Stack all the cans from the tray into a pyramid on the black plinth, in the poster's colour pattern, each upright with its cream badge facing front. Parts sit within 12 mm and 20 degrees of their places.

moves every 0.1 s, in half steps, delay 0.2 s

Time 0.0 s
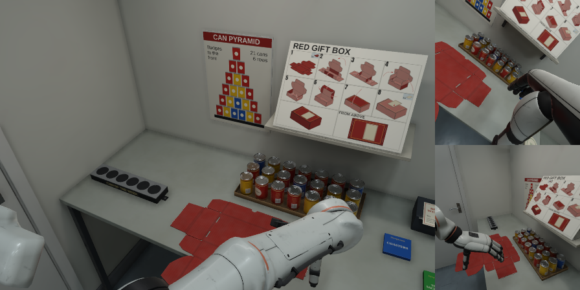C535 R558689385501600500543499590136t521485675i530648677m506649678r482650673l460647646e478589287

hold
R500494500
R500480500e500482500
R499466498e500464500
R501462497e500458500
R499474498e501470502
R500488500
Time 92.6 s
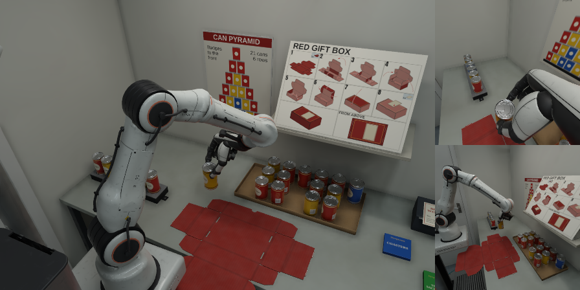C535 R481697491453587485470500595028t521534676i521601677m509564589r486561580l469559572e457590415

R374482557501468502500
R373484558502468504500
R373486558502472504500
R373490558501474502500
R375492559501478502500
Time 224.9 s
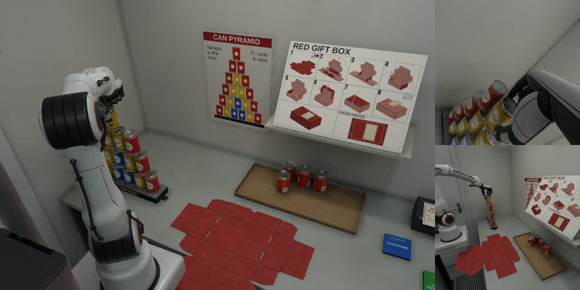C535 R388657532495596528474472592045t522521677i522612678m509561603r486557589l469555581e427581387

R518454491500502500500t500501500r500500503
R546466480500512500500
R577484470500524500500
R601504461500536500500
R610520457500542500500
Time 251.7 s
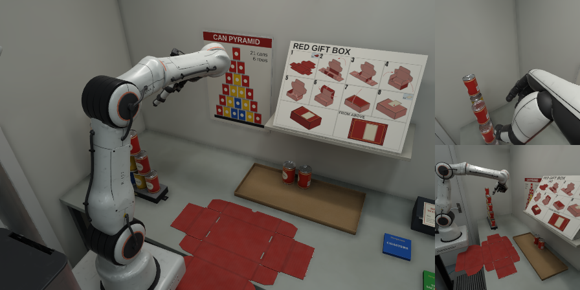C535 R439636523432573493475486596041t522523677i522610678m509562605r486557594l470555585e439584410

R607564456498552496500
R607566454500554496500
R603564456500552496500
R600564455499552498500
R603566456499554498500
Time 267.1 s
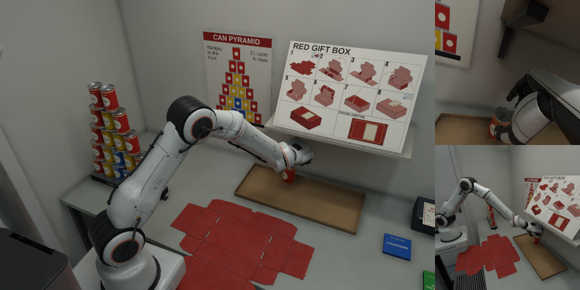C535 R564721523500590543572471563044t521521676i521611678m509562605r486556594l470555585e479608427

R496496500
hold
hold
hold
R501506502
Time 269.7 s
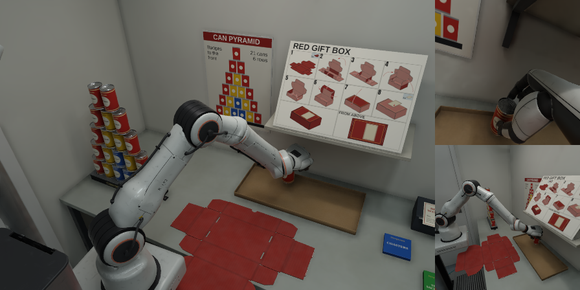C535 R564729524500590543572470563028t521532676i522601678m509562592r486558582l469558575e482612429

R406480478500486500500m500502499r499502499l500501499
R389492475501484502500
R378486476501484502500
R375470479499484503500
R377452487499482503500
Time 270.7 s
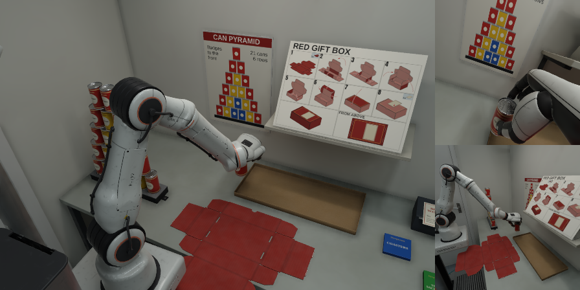C535 R511707516492590542555469577029t521532676i522601678m509564589r485560580l469560573e450587412

R414402514499486503500
R417398517499486503500
R418396519499486503500t505532491r500501499
R420396518501486502500
R422396517501488502500
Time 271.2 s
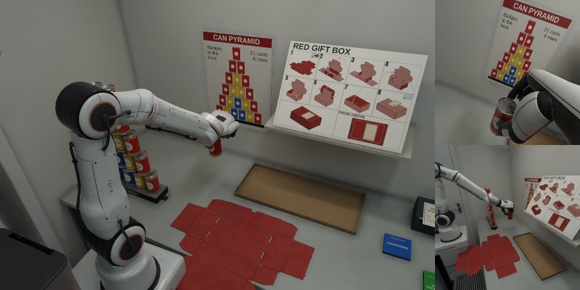C535 R486682519487591540546470584029t521532676i522601678m509564589r485560580l469560573e430581396

R422392517499488503500
R421394515499488503500
R420394513501490502500
R418394514501490502500
R418396514501490502500
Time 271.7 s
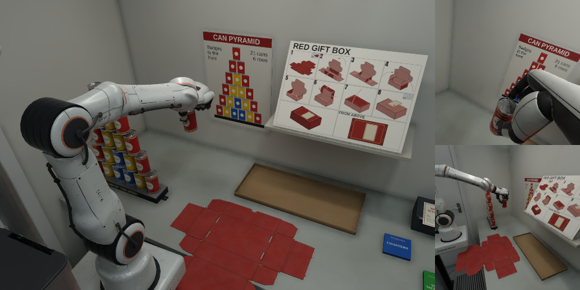C535 R464655524482591538537470588030t522532676i522601678m509564589r486561579l469560572e421582381

R417398512501490502500
R415398511501490502500
R413398512501490502500
R410404511501492502500
R408408510501494502500
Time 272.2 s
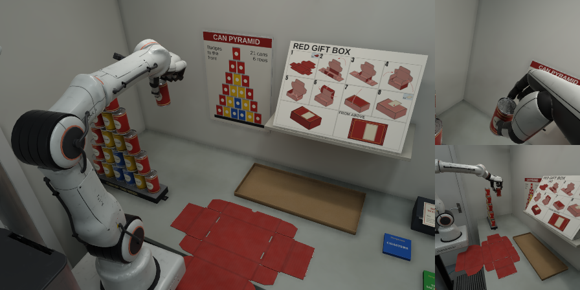C535 R441627528479590537530470591030t522532676i522601678m509564589r486561579l469560572e421583374

R400416509501494502500
R395428507
R394452506501496502500
R399476506
R401498505
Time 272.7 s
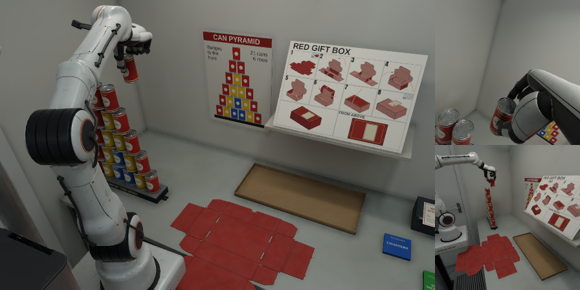C535 R418606530477590536526470592030t522532676i522601678m509564589r486561579l469560572e426582376

R408510501
R434512500
R466510498
R488504497
hold
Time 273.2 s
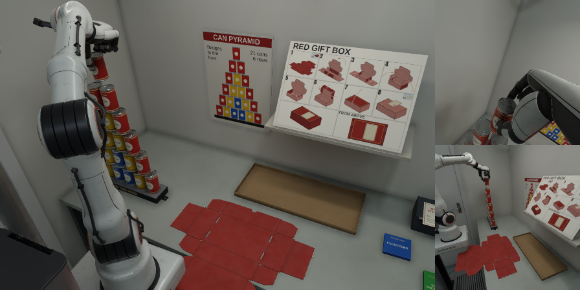C535 R390604532477590536525470592030t522532676i522601678m509564589r486561579l469560572e429582381

Rt505532491
hold
hold
hold
R505498497
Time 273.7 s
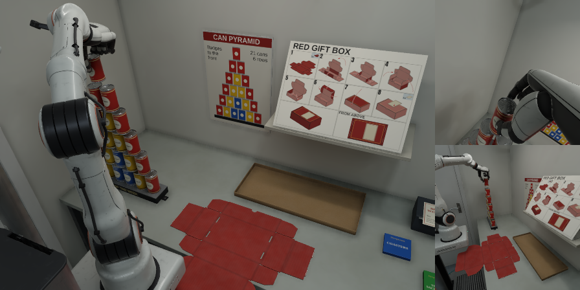C535 R388604532476590536525470592030t523532676i522601678m509564589r486561579l469560572e429582381

R507498497
hold
hold
hold
R502508499496500500500
R503516501491500500500
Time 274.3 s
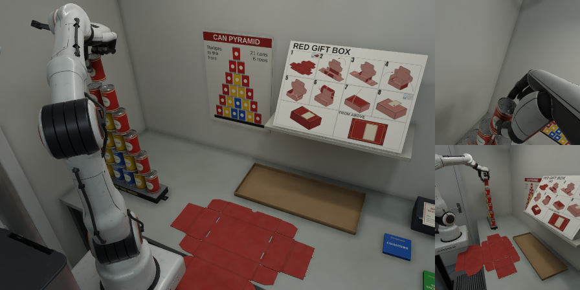C535 R389605532476590536525470592030t523532676i522601678m509564589r486561579l469560572e429582381

R501520502
R502518499
R503516496
R503512496t502525494i502478495
Rt501508499i501492499
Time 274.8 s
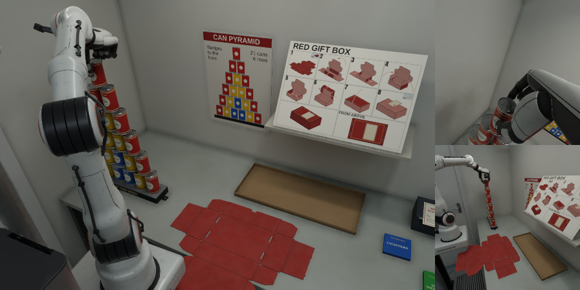C535 R388609532476592532525474593030t523532676i522601678m509564589r486561579l469560572e428581383

R501502497t500499500i500501500
Rt500499500i500501500
Rt500499500i500502500
R502502499t500498500i500501500
Rt500493500i500505500m500499502r500499502l500499502
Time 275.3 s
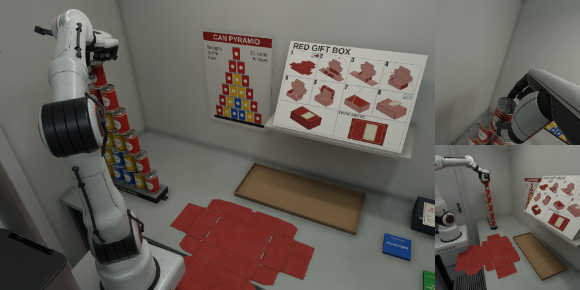C535 R388611532476591532525473593033t523530677i522604678m509564589r486561579l469560572e428581382

Rt499490500i500508500m500499508l500500504
Rt499493500i500506500m500497511r500497508l501498505
Rt499497500m500498510r500498506l502497508
R510492498t499500500i499500500m500500507r500499504
R522484496m500501505r500500503l500500504
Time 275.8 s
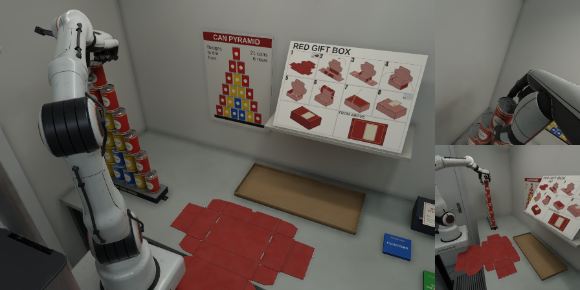C535 R388611532476592532525474593044t522521677i522611678m509561599r486558585l469558577e428581382

R545468488r500500503l500500503
R574448478r500500503
R594434465t500495500i500506500r500500503
R601432452t500490500i500511500r500500503l501499501
R598438441t500485500i500515500
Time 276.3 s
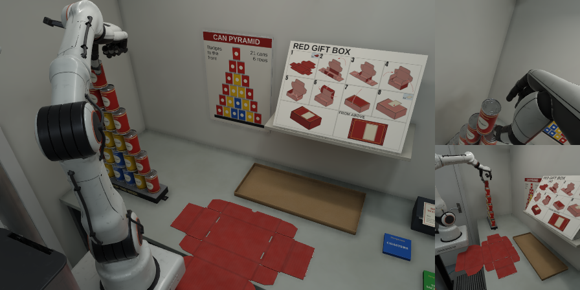C535 R400603529476591533525473593045t521521677i521611678m509562605r486558590l469556584e428582379

R586452433t500483500i500516500r500499502
R565472441t500482500i500517500
R538492460t500484500i500513501
R517504481t500485498i501510499
R506504495i501509498
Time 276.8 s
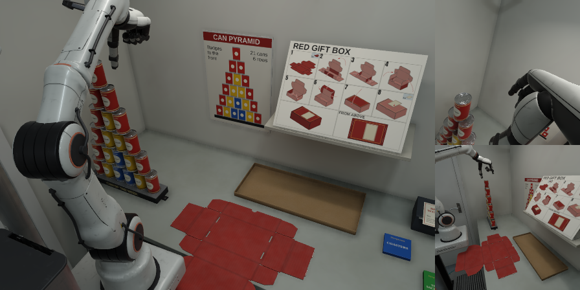C535 R422590514475591533525473593082t521496677i521637678m509562605r486557594l470555585e423584368

hold
R502500499
hold
hold
hold
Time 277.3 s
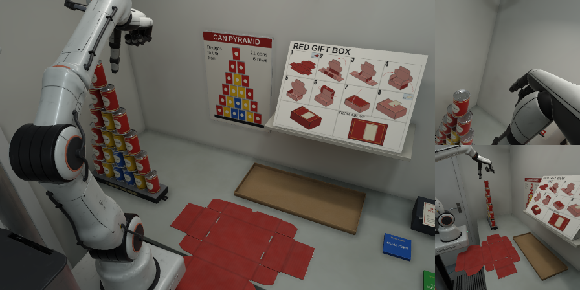C535 R423591512476592532524473593099t521484675i522648676m509562605r486557594l470555585e422584366

hold
hold
hold
hold
hold
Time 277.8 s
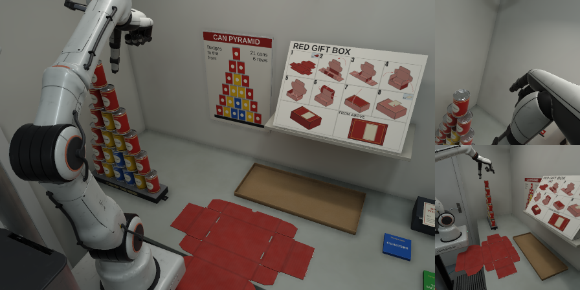C535 R423591512476592532524474593099t521484675i522648676m509562605r486557594l470555585e422584366

done
